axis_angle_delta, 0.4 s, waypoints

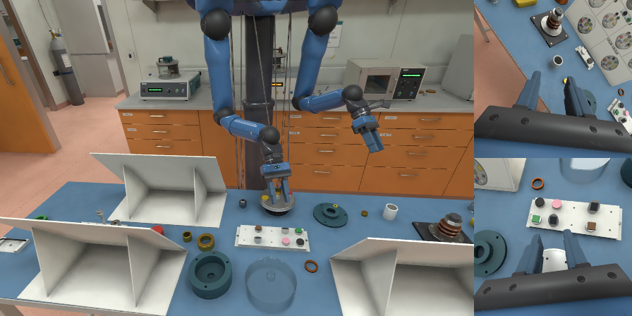R 539 -69 98, 66 2 -75, 6 -100 2, 35. L 448 314 204, 68 19 -70, 48 -84 24, 40. Base. Camera 1147 -290 647, -85 11 -51, 15 99 -3

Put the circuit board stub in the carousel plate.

right position: 7.5 4.2 -3.5; rotation: 0.02 0.88 0.47 8.6; gripper: 3.1
left position: 0.0 0.0 0.0
base: 0.0 0.0 0.0
